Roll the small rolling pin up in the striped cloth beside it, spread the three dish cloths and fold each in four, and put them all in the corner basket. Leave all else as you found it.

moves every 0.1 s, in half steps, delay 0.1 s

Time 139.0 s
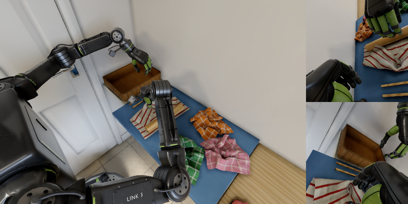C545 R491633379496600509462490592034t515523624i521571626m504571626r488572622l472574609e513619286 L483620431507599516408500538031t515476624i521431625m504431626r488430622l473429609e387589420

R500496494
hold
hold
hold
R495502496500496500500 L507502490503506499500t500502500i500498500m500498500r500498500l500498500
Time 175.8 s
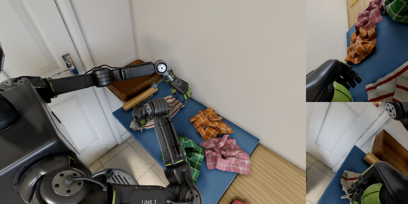C545 R483650360500600500433500574000t514538625i525548625m504548625r487547622l472549609e520628278 L536652406515598514415505552036t515479624i521427626m504428626r487428622l473426609e436607402

L497502497490474505500
L495504496490474505500
L495502496492474506500
L496502494492474506500
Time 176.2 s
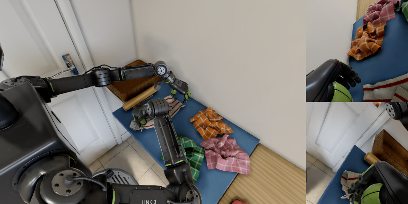C545 R483650360500600500433500574000t514538625i525548625m504548625r487547622l472549609e520628278 L535653405508599510406504534037t515480624i521428626m504428626r487428622l473425610e435607402

L496502494490474505500
L496502494491474503500
L495502496492474506500
L497504497492476506500
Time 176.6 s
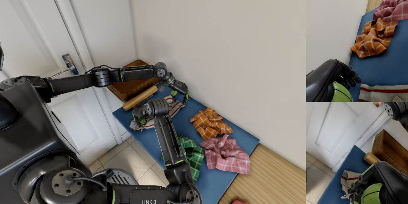C545 R483650360500600500433500574000t514538625i525548625m504548625r487547622l472549609e520628278 L535654404503600504401502515037t515480624i521428626m504428626r487428622l473425610e435608402

L497510497492482504500e503496499
L495518496495488503500e501502498
L496522501497492501500
L498524499
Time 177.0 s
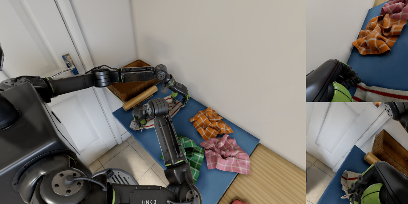C545 R484650360500600500433500574000t514538625i525548625m504548625r487547622l472549609e520628278 L534658404500600500400500505037t515480624i521428626m504428626r487428622l473425610e435609402

L498514499
hold
hold
L496504499
L498510499
